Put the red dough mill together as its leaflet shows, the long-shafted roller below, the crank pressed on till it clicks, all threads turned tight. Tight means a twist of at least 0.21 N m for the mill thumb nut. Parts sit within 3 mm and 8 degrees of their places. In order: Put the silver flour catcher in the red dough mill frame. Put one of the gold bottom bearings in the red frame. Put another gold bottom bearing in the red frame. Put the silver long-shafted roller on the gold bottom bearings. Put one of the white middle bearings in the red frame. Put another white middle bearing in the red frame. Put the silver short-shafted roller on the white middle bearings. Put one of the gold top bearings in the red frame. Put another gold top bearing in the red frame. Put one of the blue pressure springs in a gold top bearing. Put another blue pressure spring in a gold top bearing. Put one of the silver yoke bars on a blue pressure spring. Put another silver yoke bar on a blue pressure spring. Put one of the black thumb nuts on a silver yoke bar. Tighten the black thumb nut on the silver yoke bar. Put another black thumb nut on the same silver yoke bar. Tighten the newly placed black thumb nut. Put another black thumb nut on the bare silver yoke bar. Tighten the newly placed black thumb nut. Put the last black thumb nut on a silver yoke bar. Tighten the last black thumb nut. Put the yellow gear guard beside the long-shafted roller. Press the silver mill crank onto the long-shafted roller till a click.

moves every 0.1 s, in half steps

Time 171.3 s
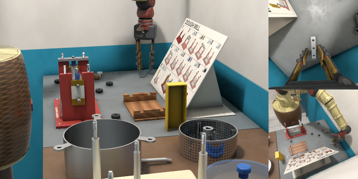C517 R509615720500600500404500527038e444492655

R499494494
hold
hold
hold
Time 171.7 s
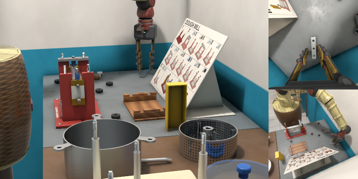C517 R509614720500600500404500527038e444491655

R497510499502500499500
R496524500
R495528499
R497518499
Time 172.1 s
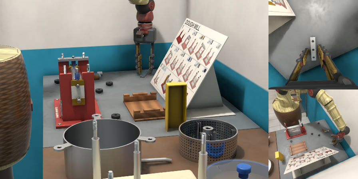C517 R508619720500600501404500527038e444494656

R499506498
hold
R498498497
R498498497500500500472
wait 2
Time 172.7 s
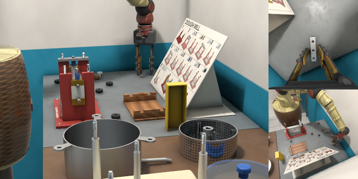C517 R509620720500600501404500527038e445495656

hold
hold
hold
hold
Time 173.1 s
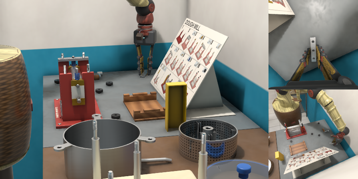C517 R509621720500600501404500527020e445495656

hold
hold
hold
hold
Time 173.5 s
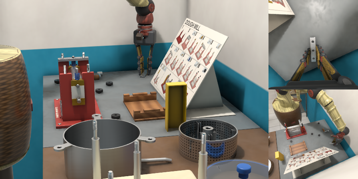C517 R509621720500600501404500527019e445495656

hold
R498478497
R495460491
R487436466502504499500
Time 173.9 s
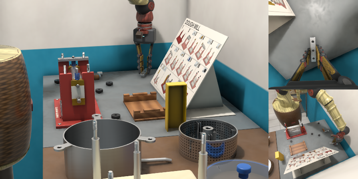C517 R508617720500600501404500527019e444492655

R477424437500510500500
R469422416500516500500
R465432409498518501500
R463442406498520501500
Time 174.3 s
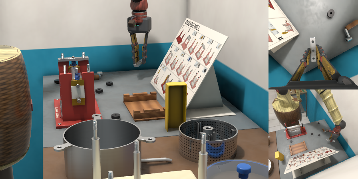C517 R502603704501600502407501536019e439471645

R463444406498524501500
R461448402498526501500
R461448400498528501500
R461450400498528504500
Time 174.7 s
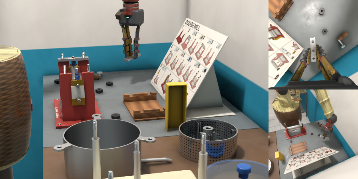C517 R494593684502600502415501553019e431453632

R461452400498530504500
R461456400498530501500
R461456400498530501500
R460456398498532501500
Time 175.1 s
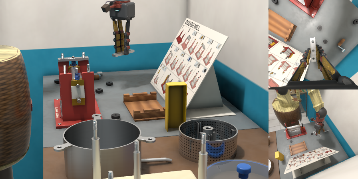C517 R485584663501600501429500570019e423441618

R460456398498532501500
R459458396498530501500
R459460396498530501500
R461462395498530501500
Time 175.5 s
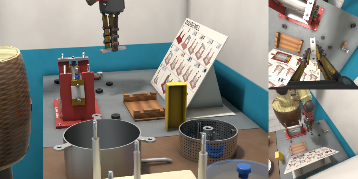C517 R477575641502600501446500584019e412431605

R462462397498530501500
R462464397497528502500
R461466395497526502500
R460468394498524501500
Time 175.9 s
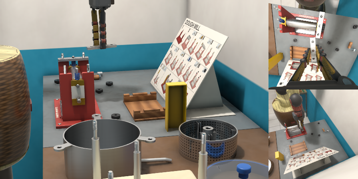C517 R468568619501600501465500594019e399424593

R458470395498522501500
R458472395498518501500
R460476394497516499500
R462482392496510500500
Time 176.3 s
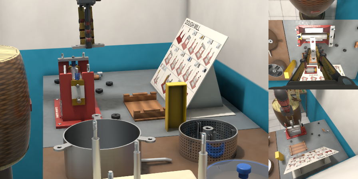C517 R459563597502600501478499598019e386420584

R462492397497504502500
R471514420
R483536447
R492538475
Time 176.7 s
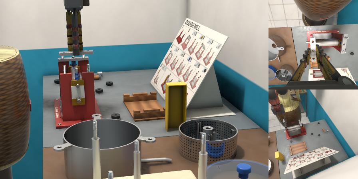C517 R453567580501600501480500598019e383420581

R498526492
R499510498
hold
hold
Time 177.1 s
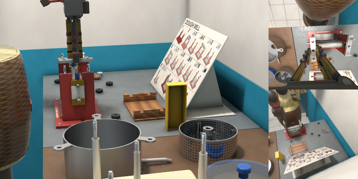C517 R453571580501600500480500598019e385421581

hold
R499498498
hold
hold
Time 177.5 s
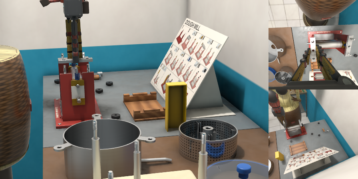C517 R452571580501600500480500598019e386421581

hold
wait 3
R500498500
hold
hold
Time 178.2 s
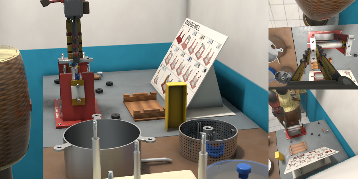C517 R453571580501600500480500598019e386421581

R497496499
hold
hold
R501498497500502500500
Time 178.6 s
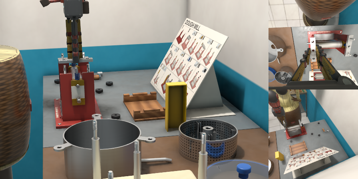C517 R453571580501600500480500598019e386421581

R501500497
R501502497
R499506498
R496508498
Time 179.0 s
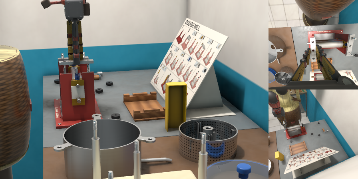C517 R453572579501600500481500598019e387421581

R496508498
R497508499
R499504498
R499500498
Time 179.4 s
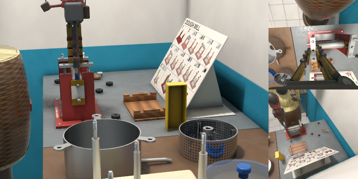C517 R453574579501600500481500598019e389422581

hold
hold
R497504499
R497512499
R499516498
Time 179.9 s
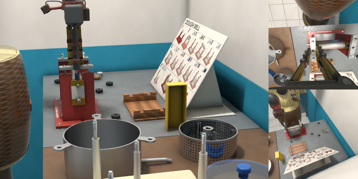C517 R453577579501600500481500598019e391423581

R499514498
R499512498
R497508499
hold
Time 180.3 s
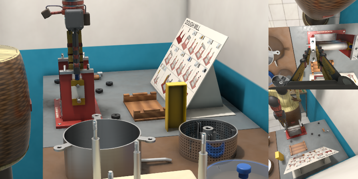C517 R453579579501600500481500598019e394424581

hold
R499498498500500500513
hold
hold
hold
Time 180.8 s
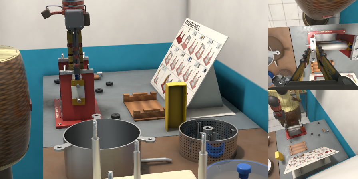C517 R453579579501600500481500598022e394424581

hold
hold
hold
hold
R498480501
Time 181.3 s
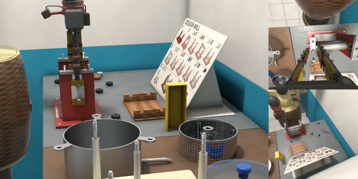C517 R453580579501600500481500598032e394424581

R497462507502496499514
R490438522502486499500
R482426543500478500500
R476436570500470500500
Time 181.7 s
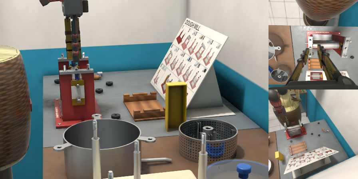C517 R451568584501600500472500596036e382420582

R468460591501464502500
R466484599501458502500
R465498602501456502500
R464510603501452502500
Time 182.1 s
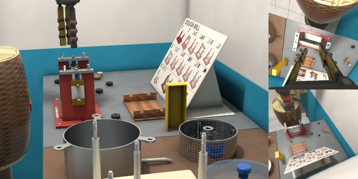C517 R445563605501600499446502584046e375419583

R463518601504450502500
R463526599504448502500
R465530598503446501500
R465534598503446501500
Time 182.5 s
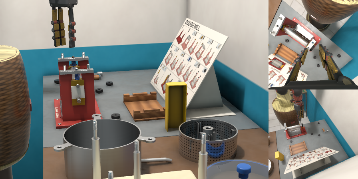C517 R438569627501600499418502558046e381420589

R465538598505446501500
R466540595504446502500e535524558
R466544592504448502500
R466546592504450502500
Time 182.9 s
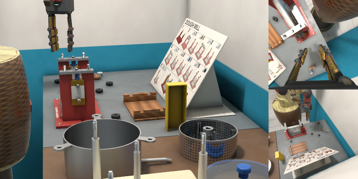C517 R431578647501600499403501523047e388425602

R468546591503452501500
R467552589503454501500
R467556589504458502500
R468558587504462502500
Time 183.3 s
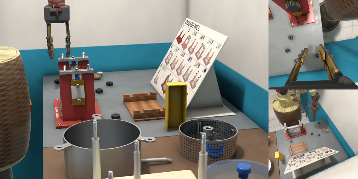C517 R425589667500600499401500490046e394432619

R471560585504466500500
R473564579504476500500
R473568572503486501500
R479566554
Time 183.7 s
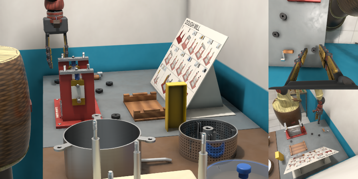C517 R419603685500600500404500472046e396443636

R484560535503498501500
R491544517
R497528502
R498512497
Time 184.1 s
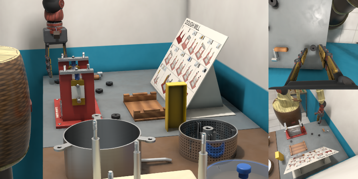C517 R417613690500600500404500471047e398451644

hold
R499498498
hold
R500500500
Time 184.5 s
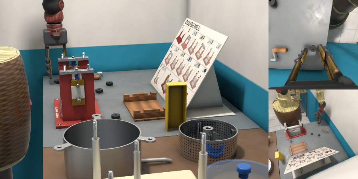C517 R417614690500600501404500471046e398452645

R500508500500498500500
R500518500499498498500
R499522498
R497518499
